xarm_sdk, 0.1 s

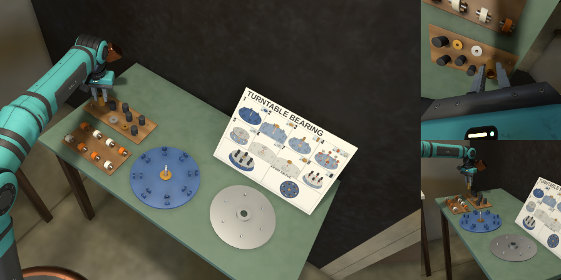R 735 329 918, 0 0 -100, -60 80 0, 23. Camera 246 -393 1847, 53 26 -81, 60 -79 14
arm.set_servo_cartesian([734.9, 328.9, 917.8, 179.7, 0.0, -143.1])
arm.set_gripper_position(181)

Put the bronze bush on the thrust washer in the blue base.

arm.set_servo_cartesian([729.1, 269.9, 943.5, 179.7, -0.1, -143.1])
arm.set_gripper_position(0)
